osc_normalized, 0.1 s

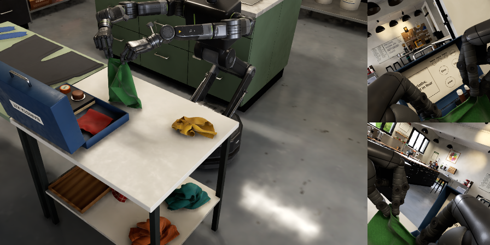R 764 -89 251, 32 47 -82, 73 43 53, 0, tips 14 40 125, 23 45 124, 6 50 125, -10 43 56, -22 42 51. L 762 0 251, 43 -37 -82, -82 21 -53, 0, tips 15 -39 125, 25 -50 126, 7 -53 126, -10 -43 56, -22 -42 51. Base. Camera 1798 1052 1044, -65 -45 -61, -59 81 3

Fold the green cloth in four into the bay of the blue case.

[-0.040, -0.001, -0.031, -0.005, 0.021, 0.000, 1.00, 0.000, 0.000, 0.000, 0.000, 0.000, 0.000, 0.000, 0.000, 0.000, 0.000, 0.000, 0.000, 0.000, 0.000, 0.000, -0.037, -0.001, -0.031, 0.008, 0.015, -0.004, 1.00, 0.000, 0.000, 0.000, 0.000, 0.000, 0.000, 0.000, 0.000, 0.000, 0.000, 0.000, 0.000, 0.000, 0.000, 0.000, 0.000, 0.000, 0.000]
